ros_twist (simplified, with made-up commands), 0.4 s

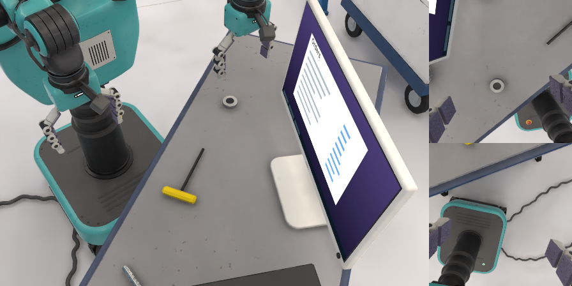R 446 -133 132, 0 0 -100, 0 -100 0, 116. L 504 223 166, 0 0 -100, 0 -100 0, 116. Camera 1028 -260 789, -49 38 -78, 61 80 0

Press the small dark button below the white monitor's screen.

right_twist: {linear: {x: 0.001, y: -0.001, z: -0.008}, angular: {x: 0.00, y: 0.00, z: 0.00}}
right_gripper: {position: 0.116}
left_twist: {linear: {x: 0.001, y: 0.000, z: -0.008}, angular: {x: 0.00, y: 0.00, z: 0.00}}
left_gripper: {position: 0.116}
